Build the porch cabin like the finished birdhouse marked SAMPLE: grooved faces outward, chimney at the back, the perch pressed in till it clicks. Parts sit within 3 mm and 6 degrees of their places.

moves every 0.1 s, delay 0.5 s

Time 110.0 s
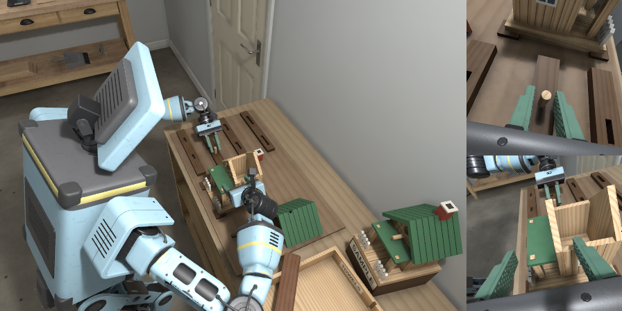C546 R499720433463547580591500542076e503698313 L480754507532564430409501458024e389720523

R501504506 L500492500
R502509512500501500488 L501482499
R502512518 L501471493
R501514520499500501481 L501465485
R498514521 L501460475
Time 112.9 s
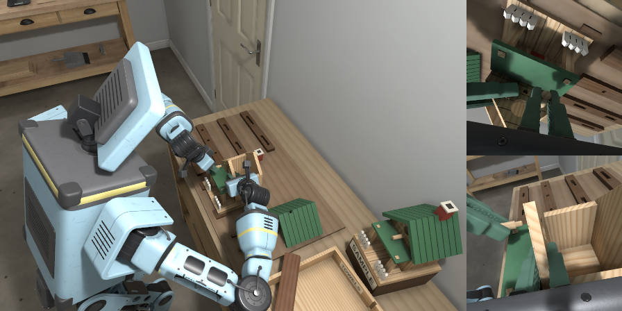C546 R496732451464547580591500541012e508711330 L483725453550583526448504586011e420680506

hold
hold
hold
L500501501
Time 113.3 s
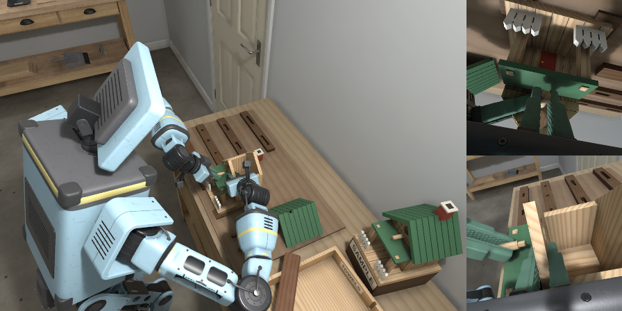C546 R496732451464547580591500541012e508711330 L486731451559576527458500591011e421682504

L502502502
L503503503
L503503503
L503502502
L504501502
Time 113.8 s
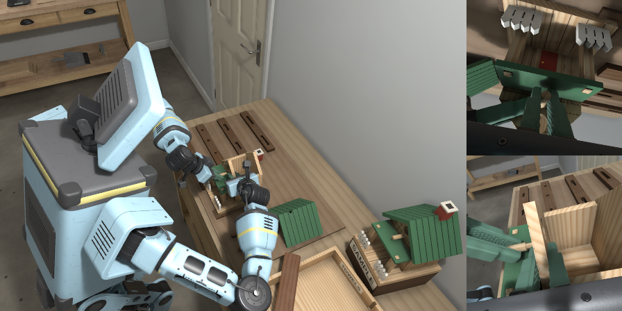C546 R496732451464547580591500541012e508711330 L487731451559576527458501591011e421682505

L504500502
L504500502
L506500503
L507500504
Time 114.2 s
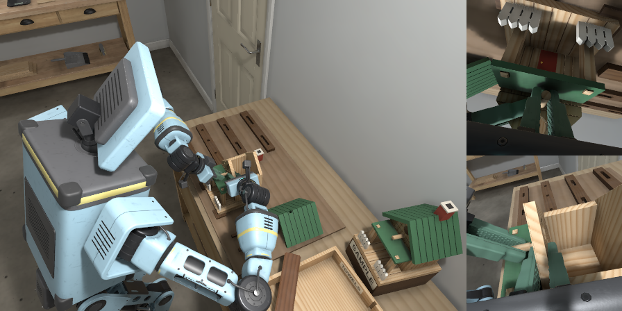C546 R496732451464547580591500541012e508711330 L488733452559576527458500591011e421683505

R501500500500500500500 L501500500500500500500
hold
hold
hold
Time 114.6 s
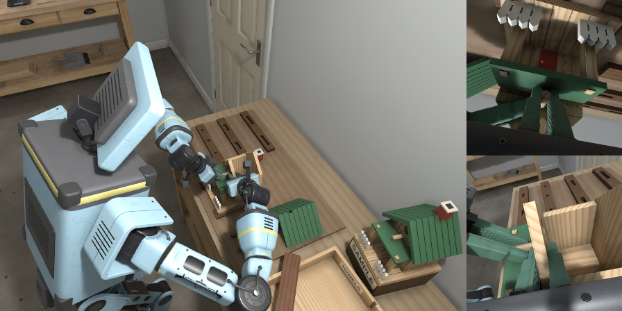C546 R496732451464547580591501541012e508711331 L489733453559576527458500591011e421683505

hold
hold
hold
hold
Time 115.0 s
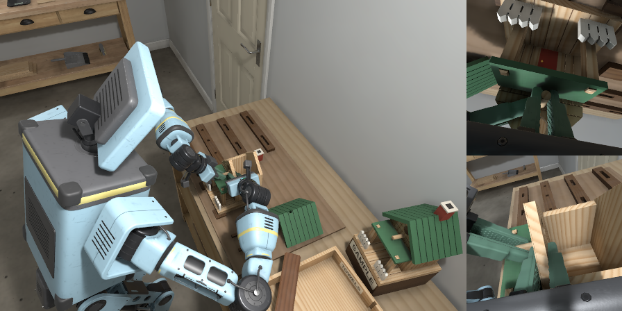C546 R496732451463547580591501541012e508711330 L489733453559576527458500591011e421683504

L500501500501499500500
L501501501
L502501502500500500500
L504501503
L504501503
L503501502
L502501501
hold
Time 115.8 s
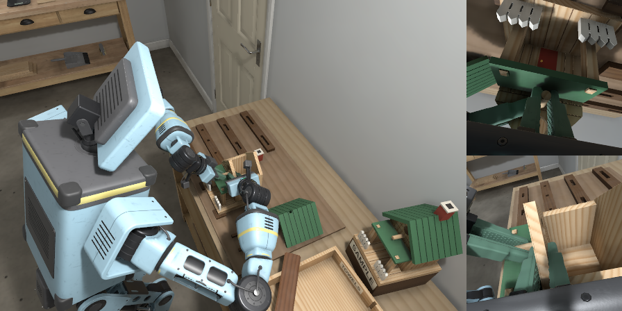C546 R496732451463547580591501541012e508711331 L490733453559576528458500591011e421683504

hold
R500500500
R499500500 L502501501
R498500499 L503501502
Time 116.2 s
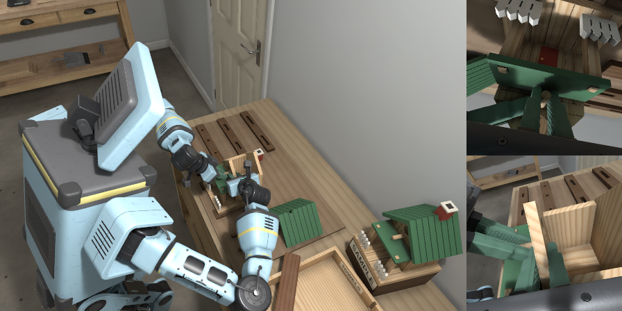C546 R496732451463547580591501541012e508711331 L491733453559576527458500591011e421683504

R497500499 L504501502
R496500499 L506501503
R495500498 L507501504
L508501504
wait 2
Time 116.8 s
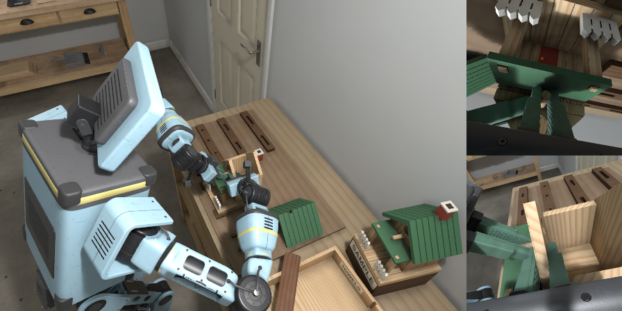C546 R496732451464547580591501540012e508711330 L491733453559576527458500591011e421683504

R496500499 L506501503
R498500500 L504501502
R500500500 L501501501
R501500501 L499501500
R502500501
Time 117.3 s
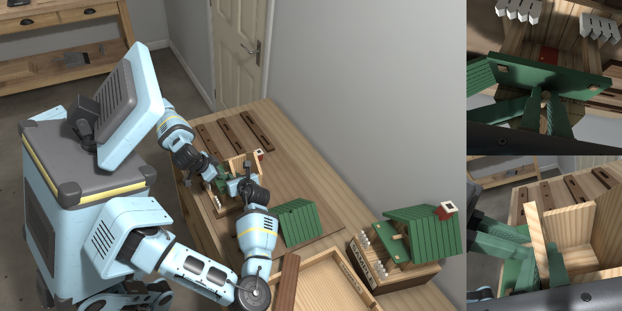C546 R496732451464547581592501540012e508711330 L491732453558577527458500591011e421683504

hold
hold
R501500501
R501500500500501500516 L500501500500500500516
hold
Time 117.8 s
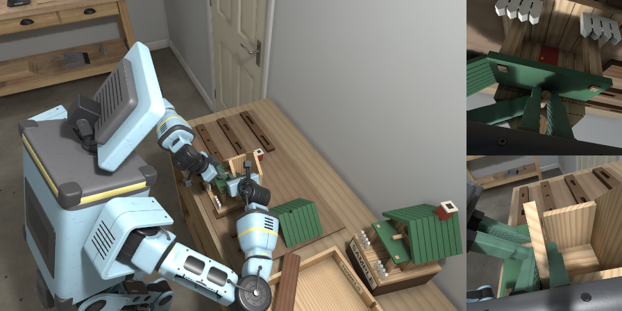C546 R496732451463547580591501541012e508711331 L491732453559576527458500591011e421683504

R499500501
hold
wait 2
R498495494 L498493496
R503490486 L492485494
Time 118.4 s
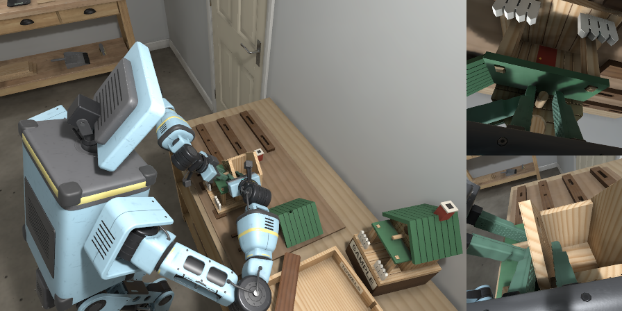C546 R498732451465548580592500540027e508711330 L491733454558576527458500591026e421683505

R511486474 L482475494499497500500
R518486466 L474473498498492501500
R527498463499501500500 L474482513497483502500
R533513465497504499500 L477497528495474503500
R529518477492513497500 L480505536494470504500e491492510
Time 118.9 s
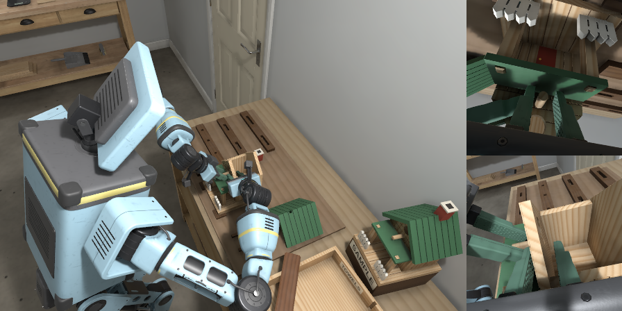C546 R498730449464547580592501540028e508710327 L490731453559576527458500591027e421681505

R521515487486521494503 L481507536494469505500e490480509
R513509492484523493500 L482505534494470504500e489479509
R511507494485523493500 L482506531494472504500e489484509
R511507494485524493500 L482506532494472504500e488482508
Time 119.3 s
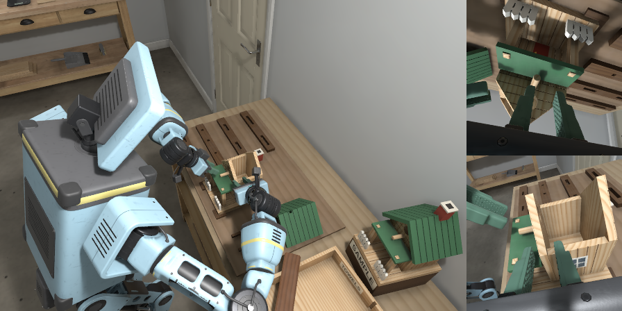C546 R506728435466548580592501539028e503703315 L479723456552578534442502582027e419678507

R512508493484526493500 L481507533494470504504e486488511
R513507492483527492500 L481506534493469503500e484498515
R512507491483528492504 L481507534493469502508
R511506490483528492500 L481506534493469501500e481502517
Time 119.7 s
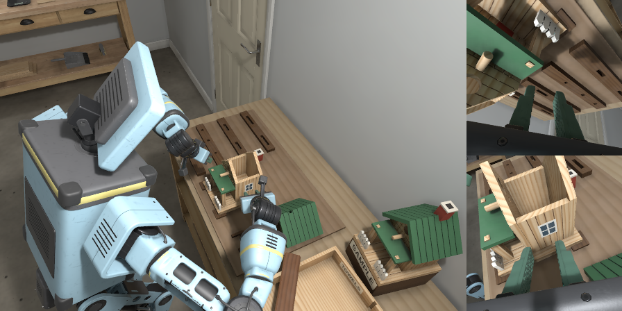C546 R515734429492565575599498512031e502697312 L472725471529585544413504548027e415670511

R511506489483527492500 L482506533493469499512e477495517
R510505488483527492500 L482506532494469498500
R509505488482527492503e512510548 L482506532494469497505
R506504490484524494500e510502544 L485506528494472497500
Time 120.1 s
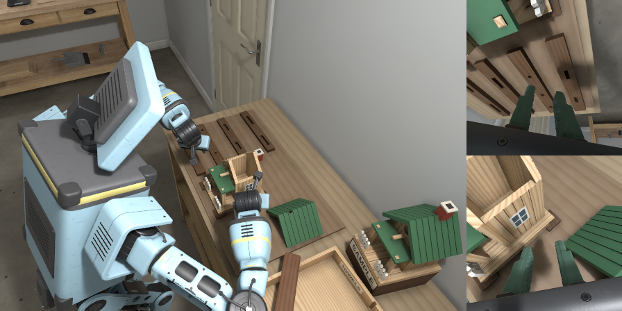C546 R520737425525580554596486476035e507701321 L464728485504590543400502505027e408669517

R505503492487520495500e509493535 L488504523495478497500
R504503492488517496500e508486528 L490504519497481497500
R503503493489515496500e509472526 L491504518497482497504
R504502493489516495500e509459527 L491503520497481497500
